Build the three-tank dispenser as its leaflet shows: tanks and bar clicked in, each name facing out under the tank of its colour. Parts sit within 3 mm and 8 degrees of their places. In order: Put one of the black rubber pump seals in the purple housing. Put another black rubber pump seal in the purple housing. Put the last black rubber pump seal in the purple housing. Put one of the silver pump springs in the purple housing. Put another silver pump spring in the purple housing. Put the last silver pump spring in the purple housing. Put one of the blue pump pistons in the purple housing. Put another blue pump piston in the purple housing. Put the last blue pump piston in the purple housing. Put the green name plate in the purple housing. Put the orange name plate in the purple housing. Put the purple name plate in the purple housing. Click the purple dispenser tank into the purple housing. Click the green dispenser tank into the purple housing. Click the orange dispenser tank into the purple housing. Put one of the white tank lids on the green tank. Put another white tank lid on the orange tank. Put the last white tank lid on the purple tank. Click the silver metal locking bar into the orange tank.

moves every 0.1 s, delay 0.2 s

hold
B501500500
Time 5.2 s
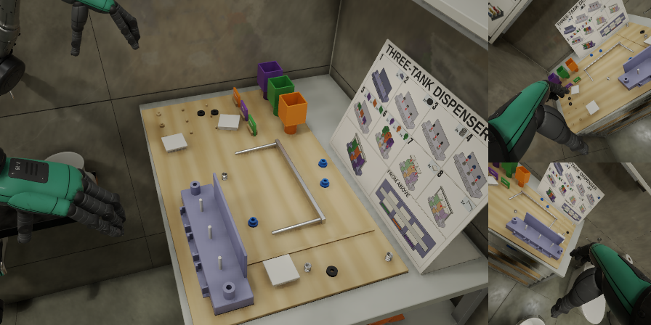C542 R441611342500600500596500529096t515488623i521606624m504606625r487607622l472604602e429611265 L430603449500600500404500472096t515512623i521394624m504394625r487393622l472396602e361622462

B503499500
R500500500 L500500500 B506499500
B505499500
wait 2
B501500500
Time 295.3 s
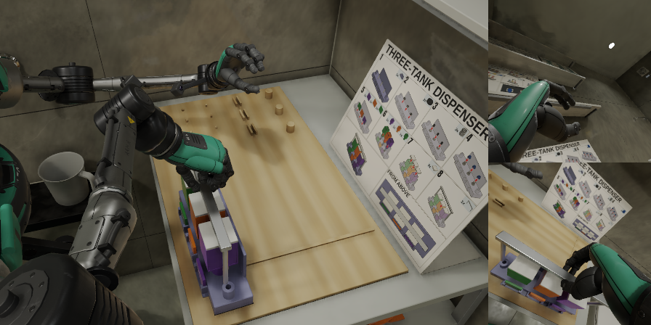C542 R482632381498600504595500532013t515533624i523561625m506561625r490542556l478542551e466574286 L506614437559500419495600496032t515477624i524430625m507430625r490460566l479461560e396642475

R500503501
hold
hold
hold
R500501500500499499500e498497501
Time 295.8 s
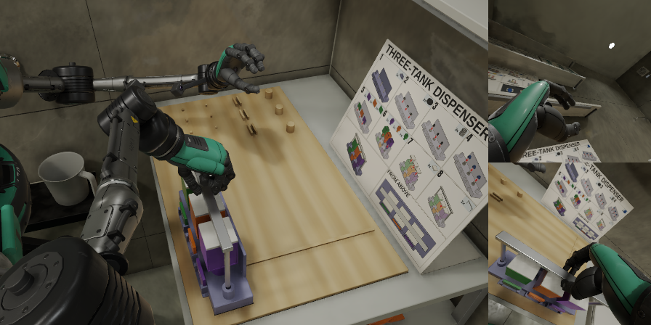C542 R483634382499600501595500531013t515533624i523561625m506561625r490542556l478542551e467574288 L506614437559500419495600496032t515477624i524430625m507430625r490460566l479461560e396642475

R500503500
R499504500
R499504500
R499505500t501521492i498489496r500501499
R500505500
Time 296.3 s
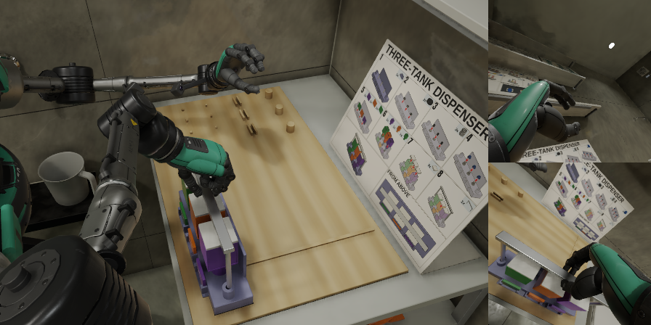C542 R483635382500600501595499532013t515533624i523561625m506561625r490542556l478542551e467573288 L506614437559500419495600496032t515477624i524430625m507430625r490460566l479461560e396642476

R500505500
R500504499
R499505499
R500505500
R500505500
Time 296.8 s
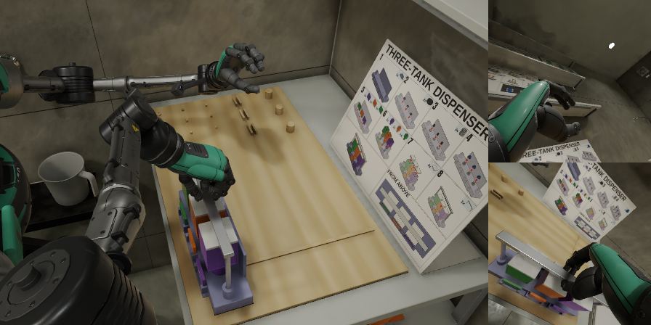C542 R483638382500600501595499532013t515534624i523561625m506561625r490543556l478542551e468574289 L506614437559500419495600496032t515477624i524430625m507430625r490460566l479461560e396642476

R500504500
R499504500
R499505500
R500505500
R500499500
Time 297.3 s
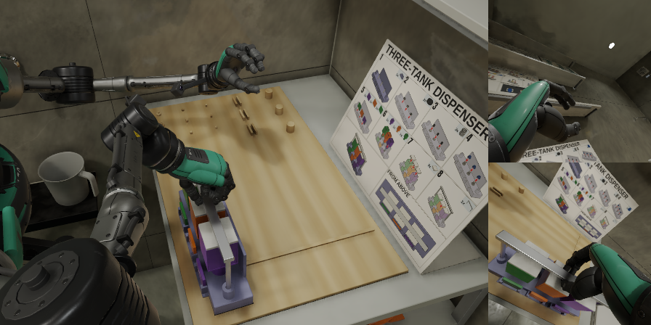C542 R483641382500600501595499532013t515534624i523561625m506561625r490543556l478542550e468575289 L506614437559500419495600496032t515477624i524430625m507430625r490460566l479461560e396642476

hold
hold
hold
R499499499
hold
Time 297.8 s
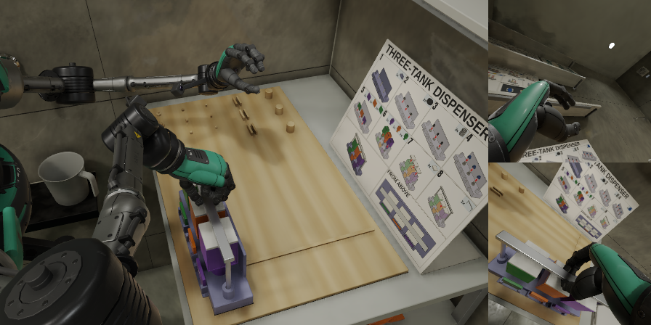C542 R483641382500600501595499532013t515534624i523561625m506561625r490543556l478542550e469575289 L506614437559500419495600496032t515477624i524430625m507430625r490460566l479461560e396642476

Rt501514496i499492498m500493498
R500500500t500504499i500498499m500498499
Rt500499500i500501500m500501500
Rt500499500i500501500m500501500
Rt500498500i500502500m500502500
Rt500498500i500502500m500502500
Rt500496500i500503500m500504500
Ri500502500m500502500
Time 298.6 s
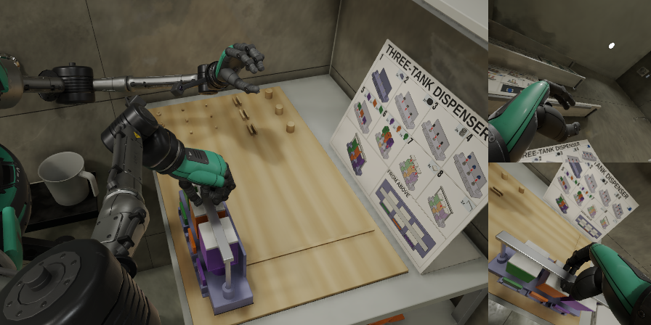C542 R483641382500600501595499532017t515532624i523563625m506563625r490543556l478542550e469575289 L506614437559500419495600496032t515477624i524430625m507430625r490460566l479461560e396642476

Rt500496500i499500500
Ri500499500
R500498500
R499490499500501500500
R496483499500502500500t500499500r500499501l500499501
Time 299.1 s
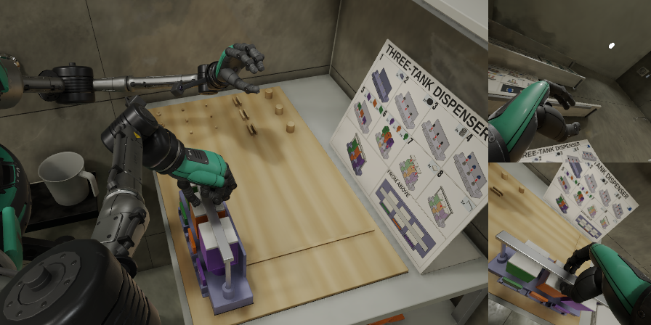C542 R483641382500600501595499532023t515528624i523565625m506566625r490543556l478542550e469575289 L506614437559500419495600496032t515477624i524430625m507430625r490460566l479461560e396642476

R489485496i500501500r500499502l501497503
R484493495m500501500r500498506l500499504
R487499496r500499504l500499504
Ri501501500r500497504l500500506
Rr500498504
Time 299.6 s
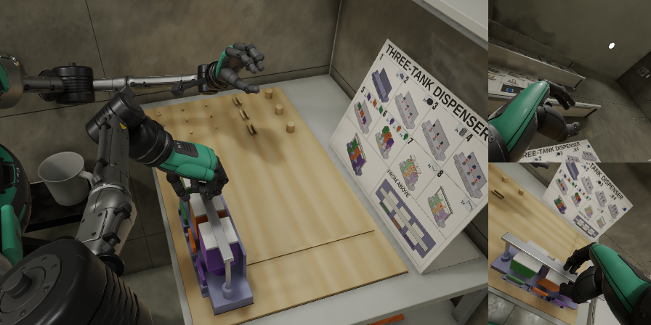C542 R478636380500600501595499531025t515527624i523566625m506566625r490541559l478540554e467574288 L505614437559500419495600496032t515477624i524430625m507430625r490460566l479461560e396642476

hold
hold
R500501500r500501501l501500501
R500503500r500501501
R500505500r500501501
R500505500r500501501
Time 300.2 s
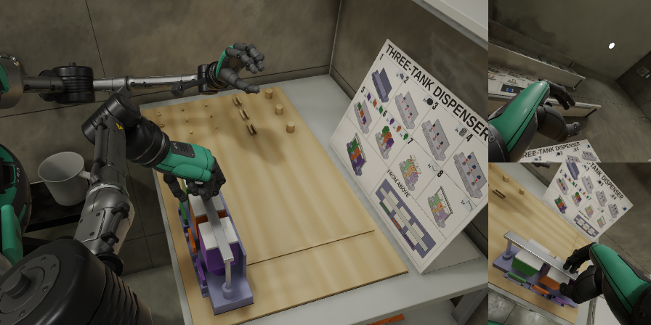C542 R478636380500600501595499531025t515527624i524567625m506567625r490539564l478539559e467574288 L506614437559500419495600496032t515477624i524430625m507430625r490460566l479461560e396642476

R500505500
R499505500
R499506499
R499507499e500499502
R500499500
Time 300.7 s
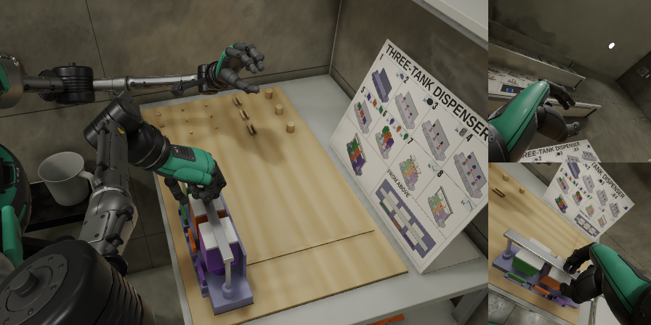C542 R478638380501600501595499531025t515527624i524566625m506567625r490540566l479539560e468574288 L506614437559500419495600496032t515477624i524430625m507430625r490460566l479461560e396642476

R499499499i499501501m501501501
hold
hold
R500500500
Rm500499500
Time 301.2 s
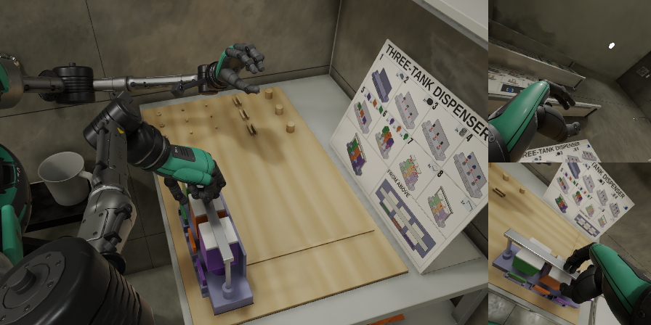C542 R478638380500600501595499531026t515527624i523567626m507567625r490540566l479539560e467574288 L506614437559500419495600496032t515477624i524430625m507430625r490460566l479461560e396642476

R500498500i501500499
R500491499
R499482499m499500500
R496473499
R489469499
R479470498
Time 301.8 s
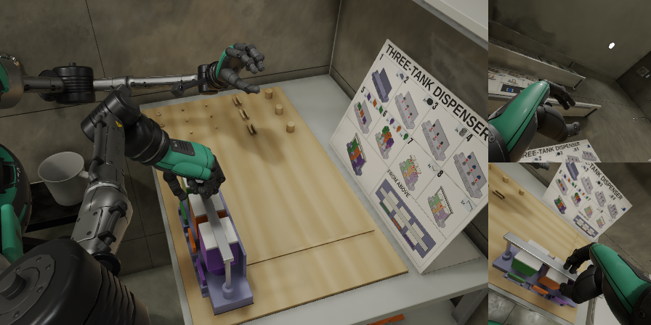C542 R478634380500600501595499531025t515527624i524567625m506567626r490540566l479539560e467573287 L506614437559500419495600496032t515477624i524430625m507430625r490460566l479461560e396642476

R472475497
R473481497
R480488498
R490495499
hold
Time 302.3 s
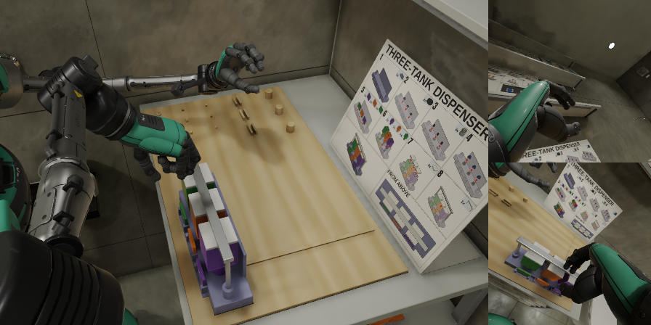C542 R467621379501600501595499531025t515527624i524567625m506567626r490540566l479539560e463568286 L505614437559500419495600496032t515477624i524430625m507430625r490460566l479461560e396642476

R500500500
hold
hold
hold
hold
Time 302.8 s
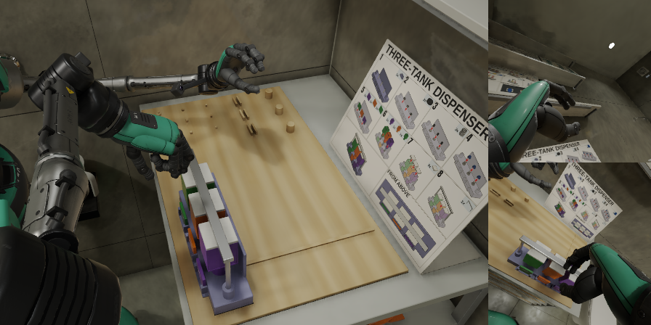C542 R465621378500600501595499531025t515527624i524567625m506567626r490540566l479539560e462567287 L506614437559500419495600496032t515477624i524430625m507430625r490460566l479461560e396642476

hold
hold
hold
hold
hold
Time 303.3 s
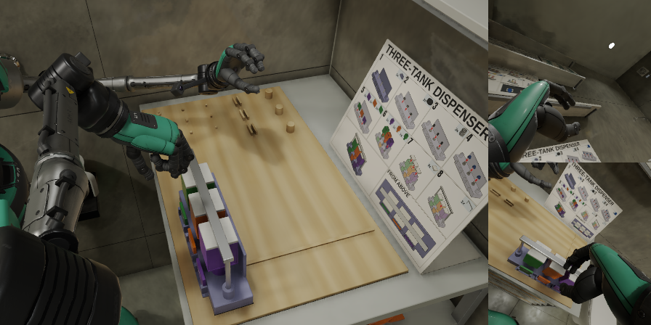C542 R465621378500600501595499531025t515527624i524567625m506567626r490540566l479539560e462567287 L506614437559500419495600496032t515477624i524430625m507430625r490460566l479461560e396642476

done
